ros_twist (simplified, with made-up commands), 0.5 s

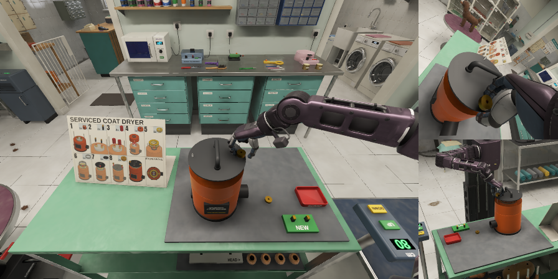R 483 -139 281, 0 -2 -100, 50 87 -2, 35, tips 13 15 104, 20 63 105, 6 63 105, -8 34 51, -18 34 46. Base. Camera 133 -11 654, 75 -6 -66, -8 -100 0

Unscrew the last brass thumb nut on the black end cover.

twist: {linear: {x: -0.001, y: 0.001, z: 0.001}, angular: {x: 0.00, y: 0.00, z: -1.80}}
gripper: {position: 0.035}
thumb: {thumb_x: 0.000, thumb_y: 0.000, thumb_z: 0.000}
index: {index_x: 0.000, index_y: 0.000, index_z: 0.000}
middle: {middle_x: 0.000, middle_y: 0.000, middle_z: 0.000}
ring: {ring_x: 0.000, ring_y: -0.001, ring_z: 0.005}
little: {little_x: 0.001, little_y: 0.002, little_z: 0.002}
cmd_vel: {linear: {x: 0.000, y: 0.000}, angular: {z: 0.000}}
